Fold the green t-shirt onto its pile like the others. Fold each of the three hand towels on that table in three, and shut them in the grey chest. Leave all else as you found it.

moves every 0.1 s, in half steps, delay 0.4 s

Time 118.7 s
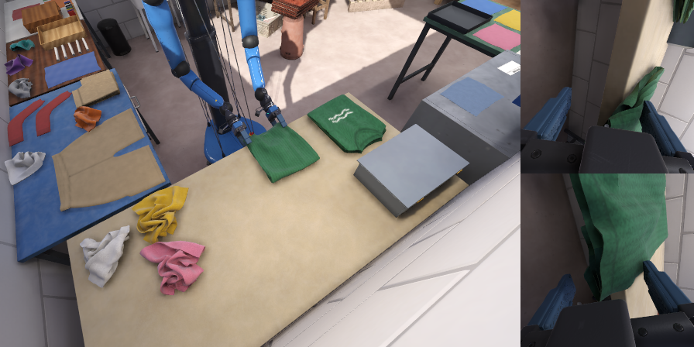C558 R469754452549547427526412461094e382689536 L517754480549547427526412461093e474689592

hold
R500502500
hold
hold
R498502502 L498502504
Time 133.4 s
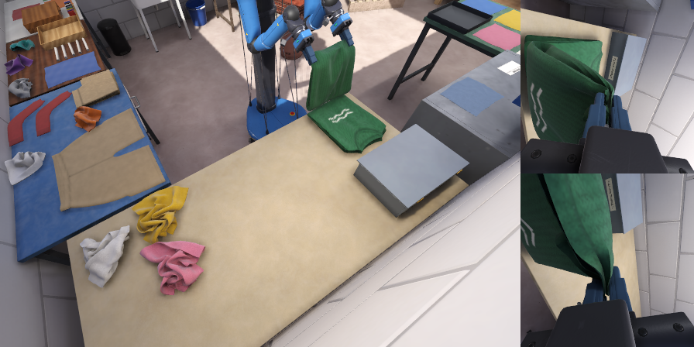C558 R552669504543558431531419450011e482688584 L600669534543558431531419450010e566687634

R516500473506500506500 L516500473506500506500
R522500466508500505500 L522502466508500505500
R523502464510500505500 L525502464510500505500
R523502464508500505500 L523502464508500505500
R523500464506500506500 L522502466508500503500
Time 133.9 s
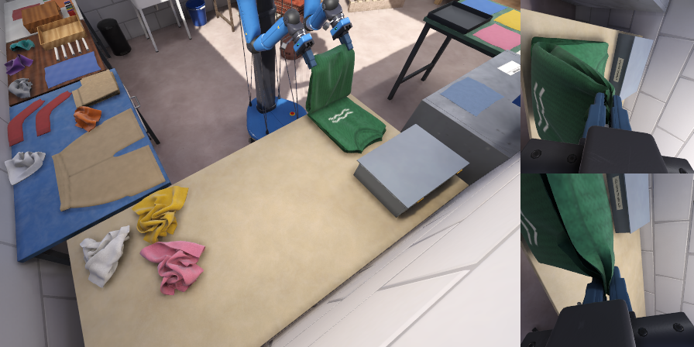C558 R553673502541562434533422447011e484687581 L601673532541562433533422447010e567687631

R521502464506500504500 L522502466506500504500
R521504464506500504500 L523502464506500504500
R523506464506500504500 L523506464506500504500
R523506462506500504500 L521508464506500506500
R521508464506500504500 L521508464506500506500
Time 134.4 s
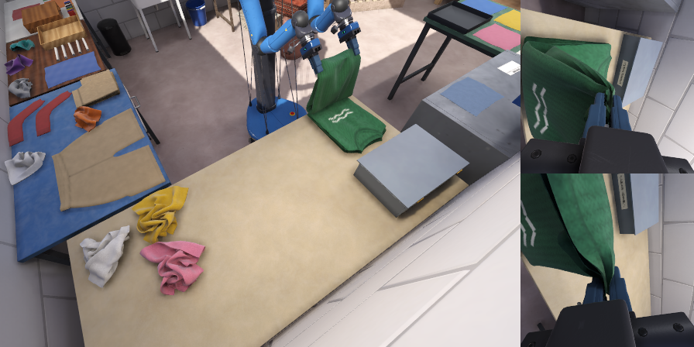C558 R560674492538569439537428441011e494683571 L607674522538569439536428441010e571683618

R522508466506500506500 L523506464506500504500
R522508466506500506500 L522508466506500504500
R522508466506500504500 L522510466506500504500
R520512466506500502500 L522512466506500504500
R520514466506500504500 L522514468504500504500
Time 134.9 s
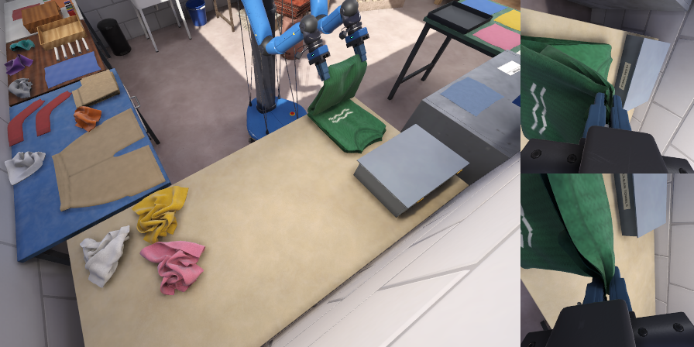C558 R566677482535575444540433437011e501678562 L614676512535575444540434437010e576677607

R520516466506500504500 L522516468504500504500
R520518468504500504500 L520518468504500504500
R520520468504500504500 L520518468504500504500
R516516475504500502500 L516516477504500502500
R511510483 L511510483504500502500
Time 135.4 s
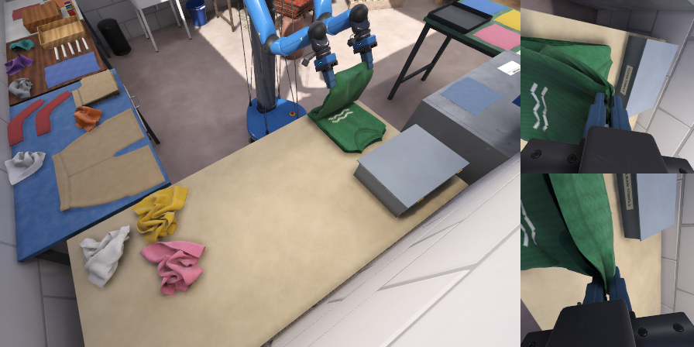C558 R572680472532579448542439433011e507672553 L620680502532579448542439433010e580672599

R504504494502500500500 L505504492
hold
hold
hold
L498500502
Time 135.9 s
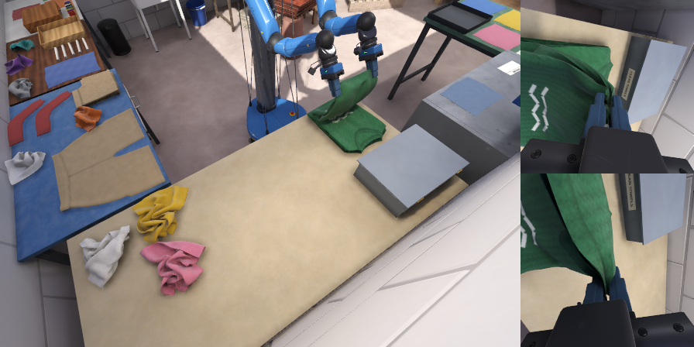C558 R576685465531582451543442431011e510668549 L624685495530582452544443430010e583667593

hold
hold
hold
R498498504 L498498504 B502500500
R496498506 L496498506 B503500500
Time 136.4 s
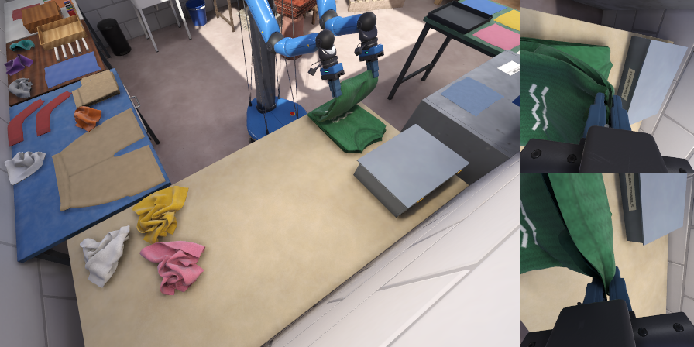C558 R576685465531582452543443431011e510668549 L624685495530582452544443430010e583667593

R496500506 L496500506 B504500500
R494502506 L497500508 B504500500
R493500511 L495500510 B506500500
R491500513 L491498513 B507500500
R491500515 L491498515 B508500500
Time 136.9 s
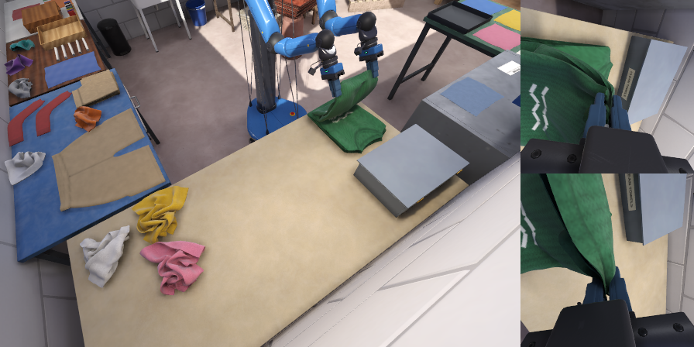C558 R576685465531582452543442431011e510669549 L624685495530582452544443430010e583668593

R491500515 L491500515 B508500500
R489498517 L491500517 B509500500
R489500519500500502500 L489500519 B510500500
R487500519 L487500519 B511500500
R487498519 L487498519 B512500500
